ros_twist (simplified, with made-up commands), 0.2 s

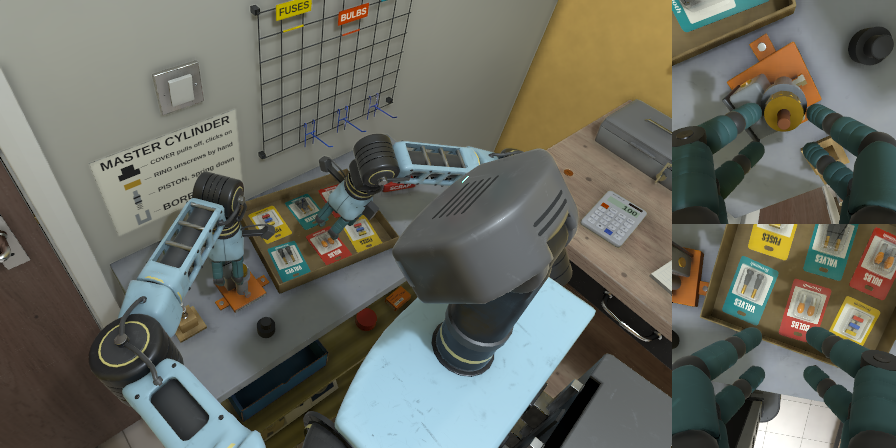R 422 -212 159, 29 2 -96, 7 -100 0, 34, tips 18 -25 131, 19 25 131, -19 25 131, -19 -25 131. L 514 -5 91, 0 0 -100, -79 61 0, 34, tips 18 25 131, 19 -25 131, -19 -25 131, -19 25 131. Base. Camera 7 301 933, 41 -50 -76, -71 -70 8

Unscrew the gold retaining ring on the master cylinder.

right_twist: {linear: {x: 0.000, y: 0.000, z: 0.000}, angular: {x: 0.00, y: 0.00, z: 0.00}}
right_gripper: {position: 0.033}
right_thumb: {thumb_x: 0.000, thumb_y: 0.000, thumb_z: 0.000}
right_index: {index_x: 0.000, index_y: 0.000, index_z: 0.000}
right_middle: {middle_x: 0.000, middle_y: 0.000, middle_z: 0.000}
right_ring: {ring_x: 0.000, ring_y: 0.000, ring_z: 0.000}
left_twist: {linear: {x: 0.001, y: -0.002, z: -0.001}, angular: {x: 0.00, y: -0.02, z: -0.12}}
left_gripper: {position: 0.034}
left_thumb: {thumb_x: 0.000, thumb_y: 0.000, thumb_z: 0.000}
left_index: {index_x: 0.000, index_y: 0.000, index_z: 0.000}
left_middle: {middle_x: 0.000, middle_y: 0.000, middle_z: 0.000}
left_ring: {ring_x: 0.000, ring_y: 0.000, ring_z: 0.000}
cmd_vel: {linear: {x: 0.000, y: 0.000}, angular: {z: 0.00}}
